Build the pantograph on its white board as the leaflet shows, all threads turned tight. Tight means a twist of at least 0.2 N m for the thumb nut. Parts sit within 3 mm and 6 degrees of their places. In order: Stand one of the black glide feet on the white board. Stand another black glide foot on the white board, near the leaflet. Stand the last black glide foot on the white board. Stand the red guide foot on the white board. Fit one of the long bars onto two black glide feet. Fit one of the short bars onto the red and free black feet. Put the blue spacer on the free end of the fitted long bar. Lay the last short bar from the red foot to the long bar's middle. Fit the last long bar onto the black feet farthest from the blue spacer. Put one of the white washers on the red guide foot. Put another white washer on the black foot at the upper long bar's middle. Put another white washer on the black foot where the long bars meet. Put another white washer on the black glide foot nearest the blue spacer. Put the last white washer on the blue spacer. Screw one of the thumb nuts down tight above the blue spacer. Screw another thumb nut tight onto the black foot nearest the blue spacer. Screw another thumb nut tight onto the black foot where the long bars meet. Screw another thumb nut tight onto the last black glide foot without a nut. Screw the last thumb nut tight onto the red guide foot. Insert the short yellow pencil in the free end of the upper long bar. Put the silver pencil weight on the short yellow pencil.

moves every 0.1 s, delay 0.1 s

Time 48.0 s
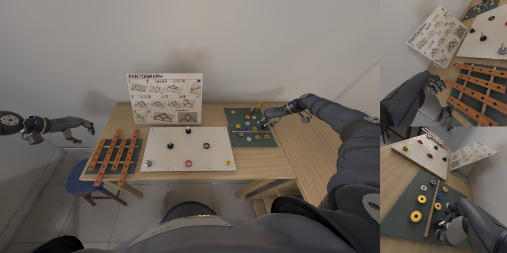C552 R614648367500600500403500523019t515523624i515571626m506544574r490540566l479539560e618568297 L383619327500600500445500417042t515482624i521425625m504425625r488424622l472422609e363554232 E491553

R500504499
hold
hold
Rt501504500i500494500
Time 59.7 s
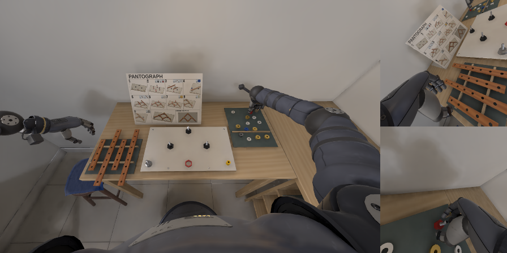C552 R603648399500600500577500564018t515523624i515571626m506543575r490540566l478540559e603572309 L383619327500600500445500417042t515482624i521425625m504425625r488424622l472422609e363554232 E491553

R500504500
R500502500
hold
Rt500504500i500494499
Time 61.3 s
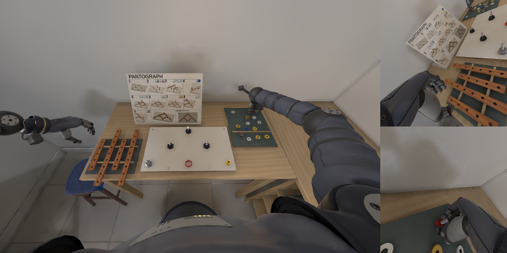C552 R603649399500600500577500564007t515532624i516564625m506543568r490540561l479540555e602572309 L383619327500600500445500417042t515482624i521425625m504425625r488424622l472422609e363554232 E491553

Rm500500497l500501498
R500495500m500500497r500501497l500501498
R500489499
R499479498m500501498l500501498
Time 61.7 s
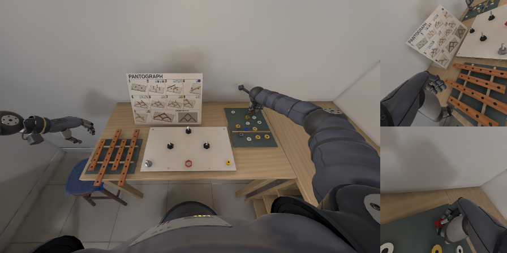C552 R603647399500600500577500564007t515532624i516564625m506544565r490541557l478541552e603571309 L383619327500600500445500417042t515482624i521425625m504425625r488424622l472422609e363554232 E491553

R495471495500498500500
R484469486500494500500m500501498r499501499
R473473476500489500500e524482485
R465482470500486500500t501510497i501491497r500502499
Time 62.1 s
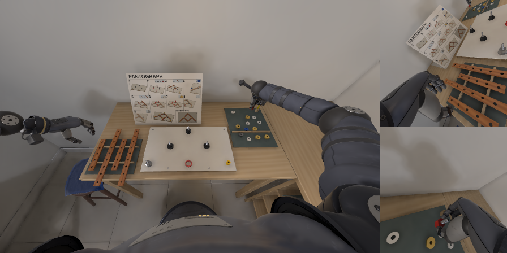C552 R596634393500600501571500571007t515532624i516564625m506545563r490542556l478542551e612565304 L383619327500600500445500417042t515482624i521425625m504425625r488424622l472422609e363554232 E491553

R460493466499484500500t501512496i501488496
R458500465499484500500t501514496i502486496
R459501465499484501500t501516495i502484495
R459501465499483501500t501518494i503482494
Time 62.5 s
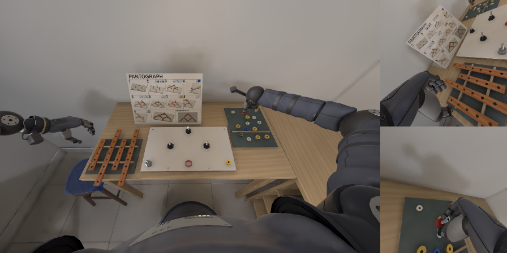C552 R579633378500600500552500586007t515532624i515563625m506545562r490543556l478542551e618563298 L383619327500600500445500417042t515482624i521425625m504425625r488424622l472422609e364554232 E491553

R459500465500483500500t501520493i503480493e506497494
R459500465500484500500t502517494i503483494
R458500465499484501500t502519494i503481494
R458501465499484501500t502520493i503480493
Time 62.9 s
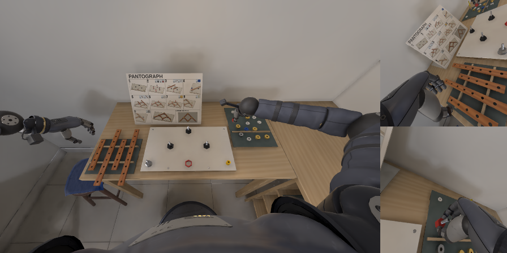C552 R560632362500600500529500596006t515532624i515563625m506545562r490543556l478542551e620563296 L383619327500600500445500417042t515482624i521425625m504425625r488424622l472422609e364554232 E491553

R459500466500484500500t502516495i503483495r499500500
R459500465500484500500t501514496i502485495
R459500465499484500500t500508498i501491497e491504509
R459500466499483500500e489504511
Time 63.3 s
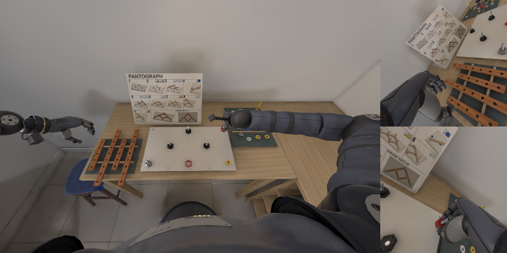C552 R542633347500600500504500600007t515532624i515563625m506545562r490543556l478542551e617566299 L383619327500600500445500417042t515482624i521425625m504425625r488424622l472422609e363554232 E491553

R459499466500483500500e487507512
R459500465499484500500e483510514
R459499466499484501500e480510515
R459500466500484501500e477511516
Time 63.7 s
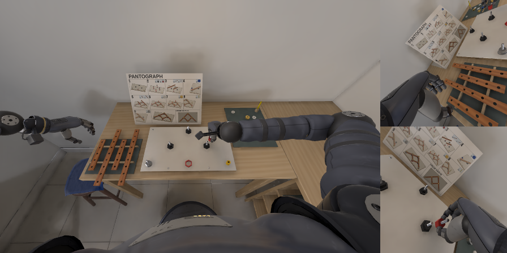C552 R523632331500600500479500598007t515531624i515563625m506545562r490543556l478542551e609570305 L383619327500600500445500417042t515482624i521425625m504425625r488424622l472422609e363554232 E491553

R460500466500484500500e473511517
R460500465500484500500e469512517
R462500467500485500500
R470503475499488500500
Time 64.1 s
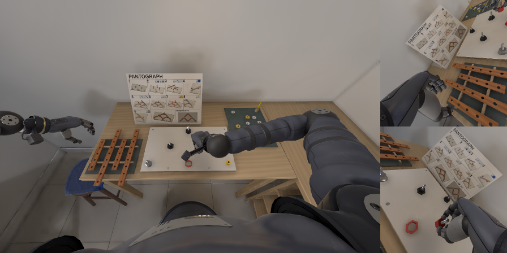C552 R506632316500600500456500590007t515531624i515563625m506545562r490543556l478542551e596575312 L383619327500600500445500417042t515482624i521425625m504425625r488424622l472422609e364554232 E491553

R480504484499492501500
R490504491500496501500
R497504496
R499503499
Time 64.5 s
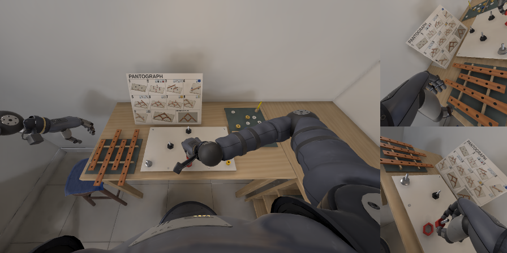C552 R500634311500600500449500586007t515531624i515563625m506545562r490543556l478542551e591579314 L383619327500600500445500417042t515482624i521425625m504425625r488424622l472422609e363554232 E491553

hold
hold
hold
R501500500
hold
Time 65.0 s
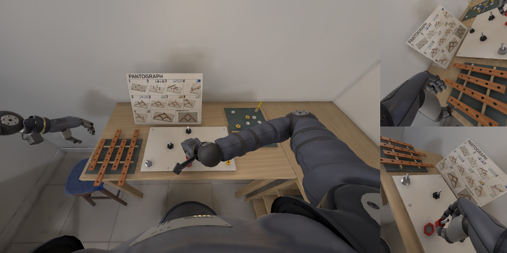C552 R500634311500600500449500586007t515531624i515563625m506545562r490543556l478542551e591579314 L383619327500600500445500417042t515482624i521425625m504425625r488424622l472422609e364554232 E491553

hold
hold
R500508498
R500515495500501500500
R500518494e496509497
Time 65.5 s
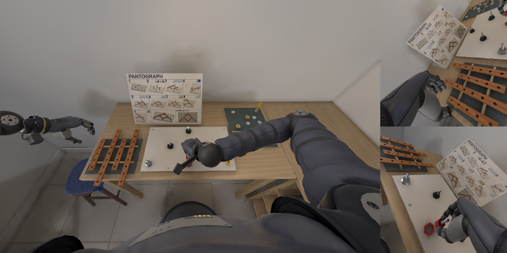C552 R500637311500600500449500586007t515531624i515563625m506545562r490543556l478542551e591581313 L383619327500600500445500417042t515482624i521425625m504425625r488424622l472422609e364554232 E491553

R500518495500501499500
R500514498
R500509499
R500506500
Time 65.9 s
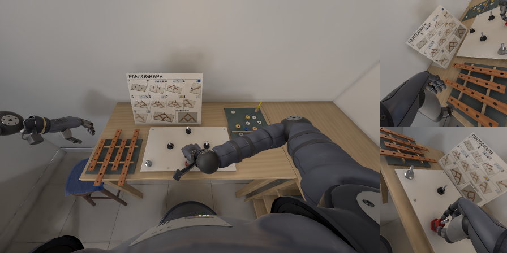C552 R500644309501600500450501587007t515531624i515563625m506545562r490543556l478542551e589584312 L383619327500600500445500417042t515482624i521425625m504425625r488424622l472422609e364554232 E491553

R500506500
R500505499
R500504499
R501505500t501511496i501490497
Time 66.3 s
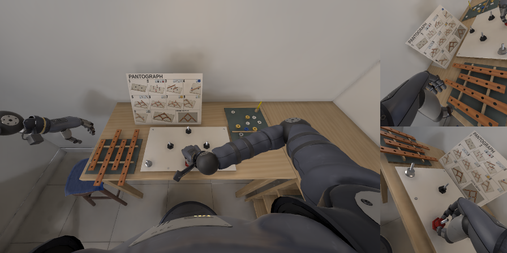C552 R500646309501600500450501587007t515531624i515563625m506545562r490543556l478542551e589585311 L383619327500600500445500417042t515482624i521425625m504425625r488424622l472422609e364554232 E491553

R500504500t501509497i501492498
R500502500
Rt501510498i501491498
Rt502512497i502489497
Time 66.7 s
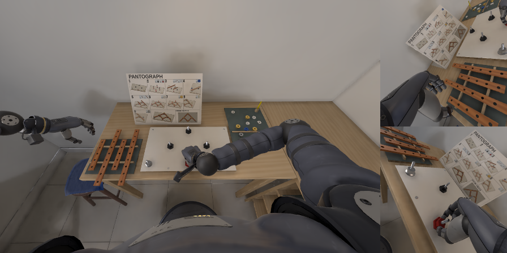C552 R500647309500600500450500587007t515532624i515563625m506545562r490543556l478542551e589586311 L383619327500600500445500417042t515482624i521425625m504425625r488424622l472422609e363554232 E491553

Rt501514496i502486496
Rt501512497i502489497
Rt500504499i500496499
Rt500499500i500501500
Rt500498500i500503500
Rt500497500
Rt500498500
Ri500501500
hold
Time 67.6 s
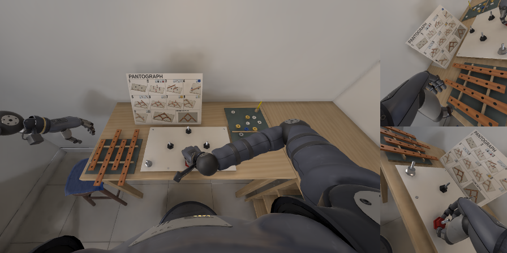C552 R500647309501600500450501587012t514528624i515567625m506545562r490543556l478542551e589586311 L383619327500600500445500417042t515482624i521425625m504425625r488424622l472422609e364554232 E491553

hold
Li500498500
Lt500507502i501491502m500495501r500506498l500502500
Lt500518502i502480502m501485502r501522487l503516497
Lt501524500i502478500m502475501r502534467l506534481
Rt501499500m500499504r500499502l500499501 Lt501523497i502480497m502475499r502529453l506535463
Rm500498507r500498506l501498505 Li501489497m501483498r501512461l502520458
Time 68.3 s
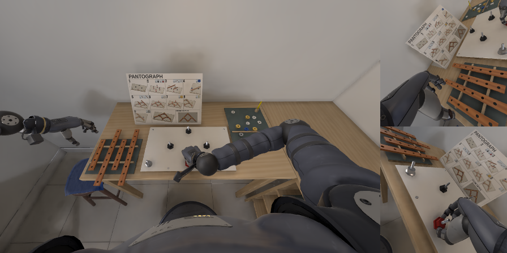C552 R500647309501600500450501587012t514528624i515567625m506545562r490543556l478542551e589586311 L383619327500600500445500417083t515502626i523403627m505406627r489454599l477449599e364554232 E491553

Rt501498500m500499509r500499505l500498504 Lr501502478l501505470
Rt500499500r500499503l501498504 Ll500500487
Rm500501504r500500502l500499504 Lr500500498l501500496
Rr500500502 Lt500496501i500502501m500502500r500500498l501500498
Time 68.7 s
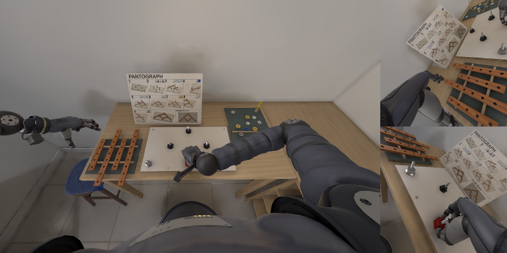C552 R500647309501600500450501587013t515527624i515567625m507543571r490541561l478539556e589586311 L383619327500600500445500417096t515512623i524395624m506394625r490460568l478461561e364554232 E491553

R500495500m500500502r500500502 L502501499500502500500t500485501i500510501m500510500
R501488500t500497500i500503500r500500502l501500501 L506502499501504500500t500484501i500511501m500512500l500500499
R506477503t500492500i500508500r500500502l501500501e507485505 L511503499501508500500t500487500i500512500m500512500
R513466508500501501500r500500502e515476504 L517505498500512500500t500488500i500510500m500512500
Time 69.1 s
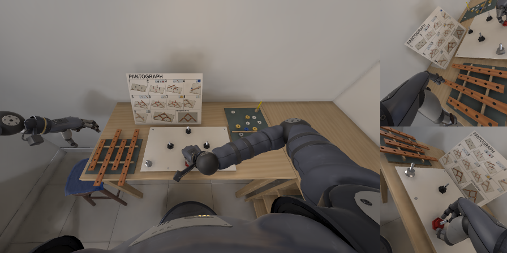C552 R501644309501600500450501587015t515525624i515568625m507543573r490541564l478539559e591583312 L385619327500600500441500419078t515497624i523405626m506404625r490460566l479461560e364554232 E491553

R524467516e529472496 L522507497500514500500t499486500i500511500m500512500
R536477522500501500500r500499501e542470486 L524508496500516500500t500485500i500511500m500512500
R544486526500501500500e546470477 L525508496500517500500t500488500i500511500m500512500
R546491527500501500500m500500501e546472471 L525508496500517500500i500511500m500512500
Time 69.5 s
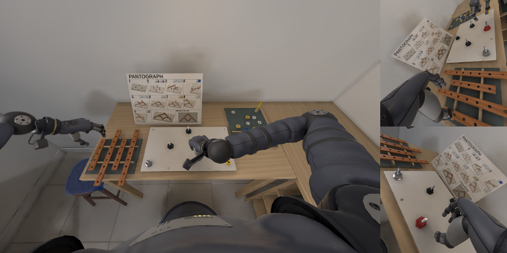C552 R513632317500600500452500588025t515519624i515575625m507543574r490540565l479539559e608570306 L394623326500600500424500435048t515482624i523419626m506419625r490460566l479461560e364556237 E491553

R546492528500501500500 L525508497500517500500t500499500i500505500m500507500
R545493528500502500500 L524509497500518500500t500498500i500506500m500505500
R545493528 L524509497500517500500t500497499i500503499m500502499
R546493528500501500500 L525508497500517500500t500501500i500502500m500501500
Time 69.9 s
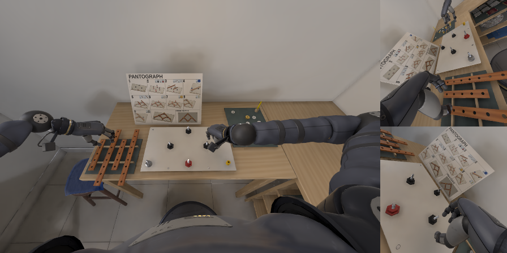C552 R533628329500600500454500589025t515519624i515575625m507543574r490540566l479539559e624560292 L405627324500600501409500458035t515478624i523428626m506428625r490460566l479461560e366560243 E491553

R546493529500502500500 L525509496500517500500t500495499i500504499m500503499
R546493528 L524510496500517500500t500501500i501500500m500500501
R545493528500502500500 L524512497499517500500t500495500i500502500m500502500l500500499
R545493528 L523515497500516500500t500502501i500499501m500500501l501500500
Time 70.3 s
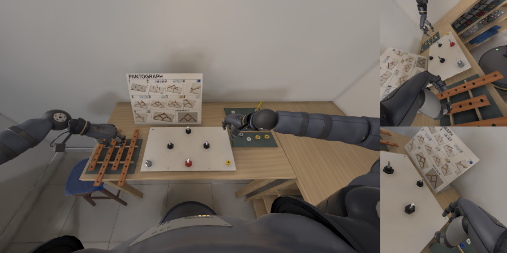C552 R554625342500600500456500590025t515519624i515575625m507543574r490540566l479539559e632554279 L416631323500600501401500483030t515475624i524430625m506430625r490460566l479461560e368564251 E491553

R546493529500501499500 L517516498500512500500
R546493528500501499500 L510515498500507500500
R545493527501502500500 L505511499500503500500t500501500
R544494527 L501507500
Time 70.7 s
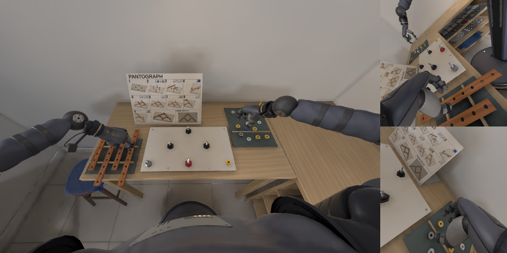C552 R574622355500600500458500591025t515519624i515575625m507543574r490540566l479539559e634552273 L423638322500600500400500499031t515476625i524430626m506430626r490460566l479461560e370568255 E491553

R536496523500501500500 L500504500
R526499516e500497503 L500502500
R515502509e499497503 L500501500
R506503504
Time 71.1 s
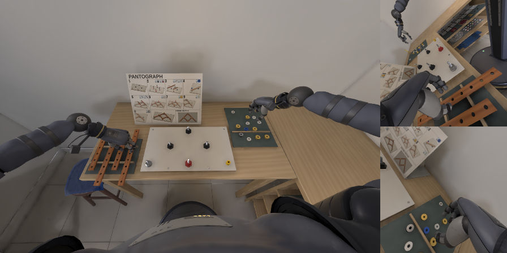C552 R588621364500600500459500591025t515519624i515575625m507543574r490540566l479539559e634551274 L423639322500600500400500499031t515476625i524430626m506430626r490460566l479461560e371568255 E491553

R502504500
hold
R500501500
hold
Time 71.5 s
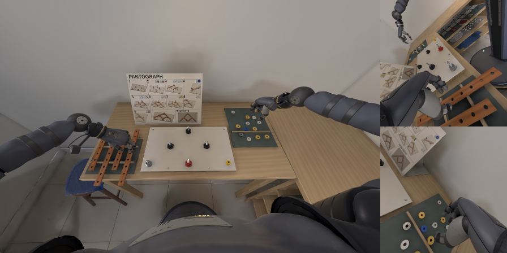C552 R589622365500600500459500591025t515519624i515575625m507543574r490540566l479539559e634551274 L423639322500600500400500499031t515476625i524430626m506430626r490460566l479461560e371568255 E491553

hold
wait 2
L500510500
L500520501500500499500
L501521501
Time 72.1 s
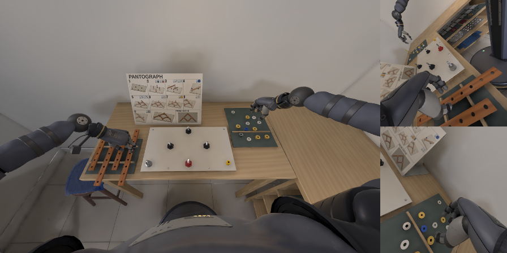C552 R589622365500600500459500591025t515519624i515575625m507543574r490540566l479539559e634551275 L423642322500600500400500499031t515476625i524430626m506430626r490460566l479461560e371570256 E491553

L500517500500500500500
L500511500e502502504
L500506500
L500502500
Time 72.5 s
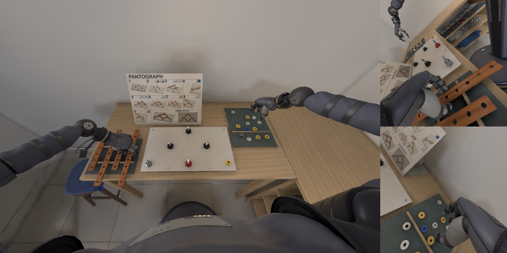C552 R589622365500600500459500591025t515519624i515575625m507543574r490540566l479539559e634551274 L423649322500600500400500499031t515476625i524430626m506430626r490460566l479461560e373572257 E491553

hold
hold
Lt500494500i500507500m500506500
hold
Lt500494500i500507500m500506500
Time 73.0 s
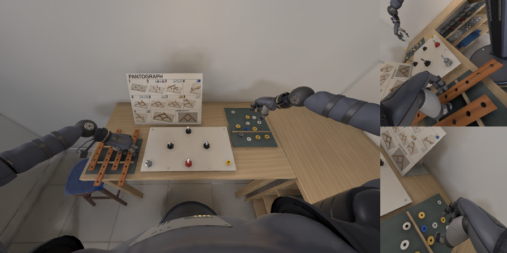C552 R589622365500600500459500591025t515519624i515575625m507543574r490540566l479539559e634551274 L423649322500600500400500499026t515474625i524433626m506433626r490460566l479461560e373572257 E491553

Lt500498499i500503499m500501499
Lt501489497i499506498m500505498r500500499l500500499
Lt502480494i498510497m500509496r500500497l500500497
Lt503474491i498513496m500512495
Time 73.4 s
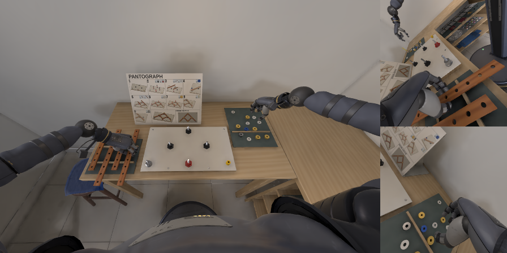C552 R589622365500600500459500591025t515519624i515575625m507543574r490540566l479539559e634551274 L423649322500600500400500499022t515473624i524436626m506435625r490460566l479461559e373572257 E491553

Lr500500497
Li498514495r500500497l501500498
Lm499512495l501500498
Lr500500497l501500498
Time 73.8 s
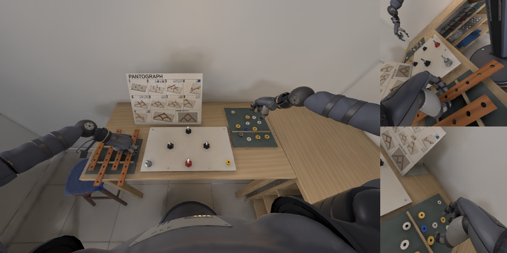C552 R589622365500600500459500591025t515519624i515575625m507543574r490540566l479539559e634551274 L423649322500600500400500499020t515471624i523436626m507436625r490460562l479461556e373572257 E491553

Lr500500497l500500498
hold
L500498500i499513496r500499497l500500498
L500494500
